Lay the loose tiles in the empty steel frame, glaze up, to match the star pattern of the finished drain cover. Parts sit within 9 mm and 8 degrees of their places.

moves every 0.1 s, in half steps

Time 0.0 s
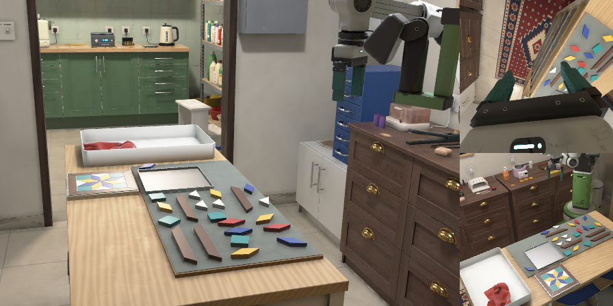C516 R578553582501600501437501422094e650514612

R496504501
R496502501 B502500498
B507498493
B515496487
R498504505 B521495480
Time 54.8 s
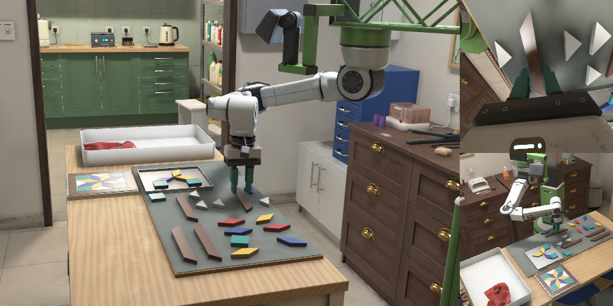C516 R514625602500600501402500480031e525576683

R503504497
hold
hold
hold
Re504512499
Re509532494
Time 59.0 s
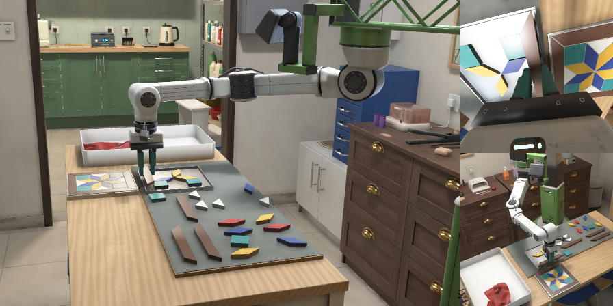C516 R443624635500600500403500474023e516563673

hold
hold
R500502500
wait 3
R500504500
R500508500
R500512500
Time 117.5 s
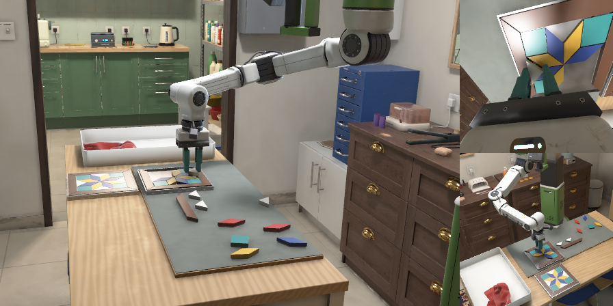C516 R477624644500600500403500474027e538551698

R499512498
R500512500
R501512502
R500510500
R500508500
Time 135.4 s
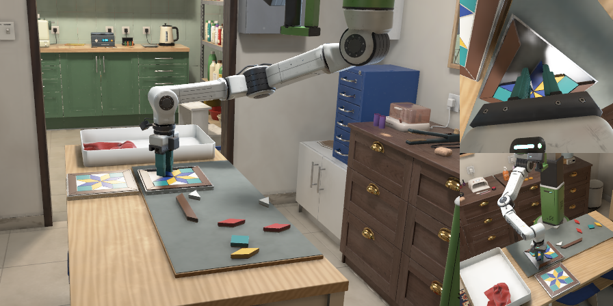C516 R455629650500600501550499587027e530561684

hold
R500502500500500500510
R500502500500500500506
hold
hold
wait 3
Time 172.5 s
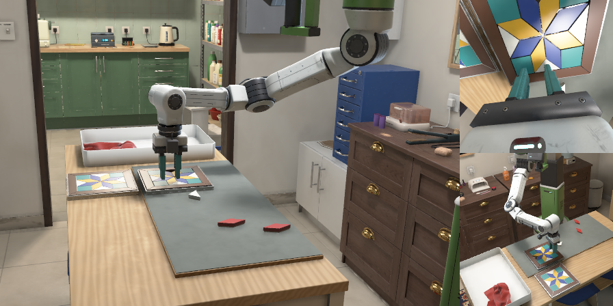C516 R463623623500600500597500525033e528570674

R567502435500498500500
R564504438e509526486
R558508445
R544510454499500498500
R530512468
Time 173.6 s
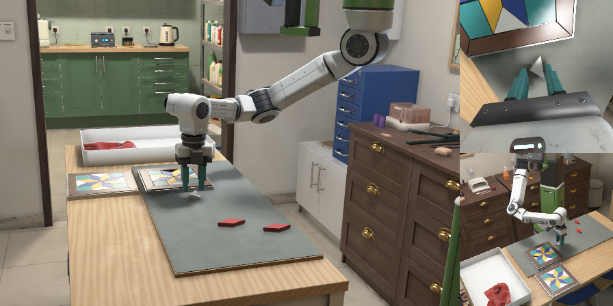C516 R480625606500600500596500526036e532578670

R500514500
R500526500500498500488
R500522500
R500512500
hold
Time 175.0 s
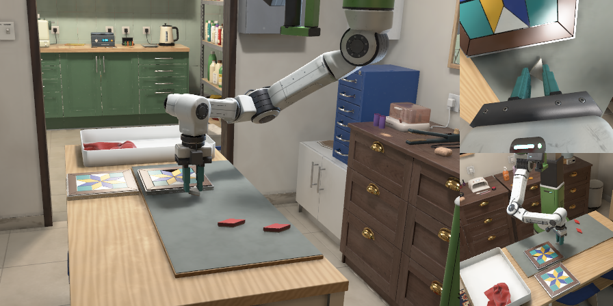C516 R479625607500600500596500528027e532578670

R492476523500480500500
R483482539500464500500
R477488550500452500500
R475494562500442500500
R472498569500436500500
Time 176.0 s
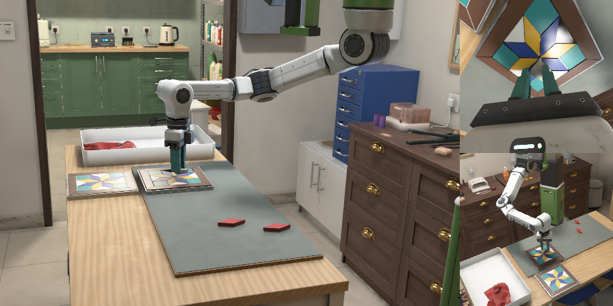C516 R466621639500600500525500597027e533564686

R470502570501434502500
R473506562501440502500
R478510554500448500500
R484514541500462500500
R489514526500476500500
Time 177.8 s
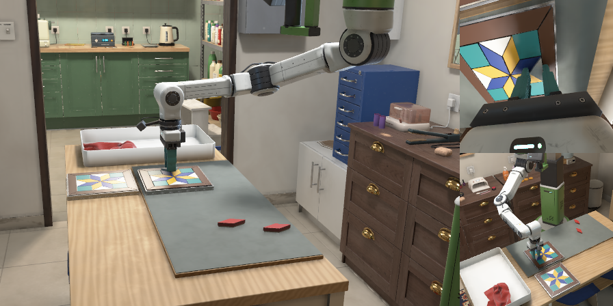C516 R459626654500600500474500597027e534560689

R500508500
hold
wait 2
R502500499500500500510
R500502500500500500506
R500502500
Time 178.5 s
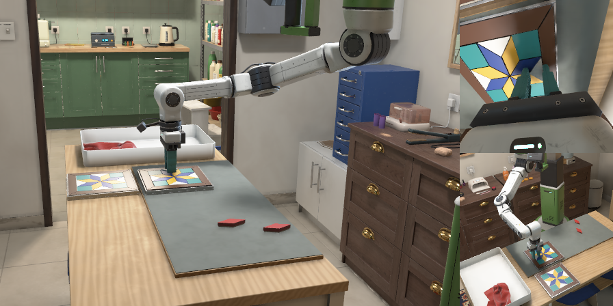C516 R460627654500600500474500597027e534560689

hold
hold
hold
R500494500
R500482500
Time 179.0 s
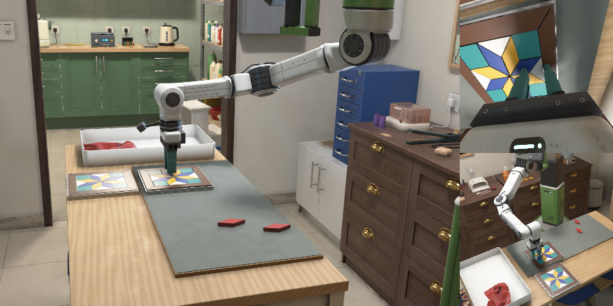C516 R459627654500600500474500597033e534560689

R504470505
R513462512
R526450522
R536436531e533480545
R544426541500500500540
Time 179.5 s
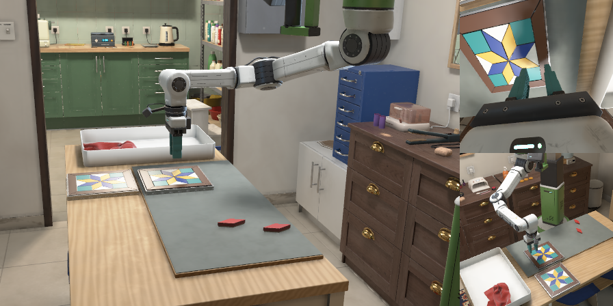C516 R463616658500600500474500597033e538556697

R550428545500498500540
R553436548500498500540
R555448547499500498540
R552464544499500498540
R544478541499500498539
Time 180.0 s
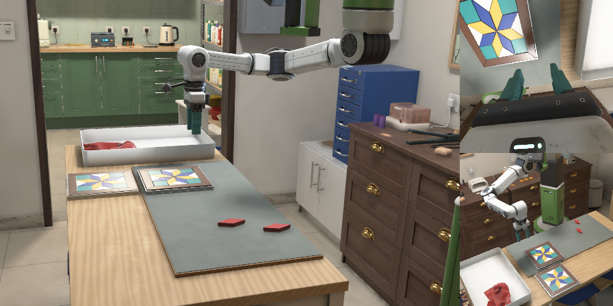C516 R478598671499600500473500596059e551550710

R534490532
R523498519
R513502510
hold
hold
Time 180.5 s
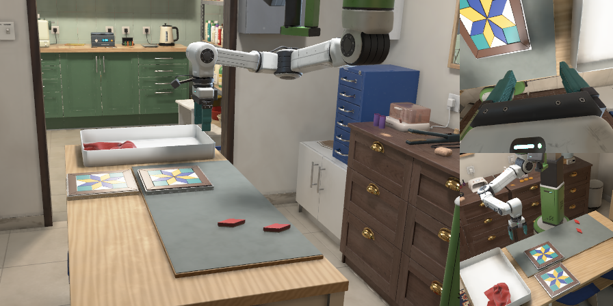C516 R484596676500600500473500596089e557549713

hold
hold
hold
hold
hold
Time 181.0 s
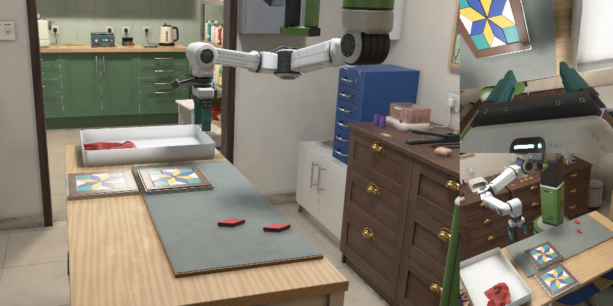C516 R484596676500600500473500596089e557549713

hold
hold
hold
hold
hold
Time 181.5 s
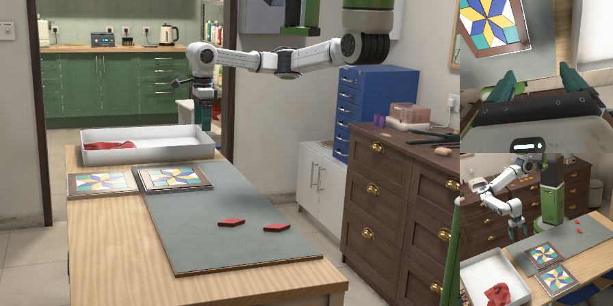C516 R484596676500600500473500596089e557549713

done
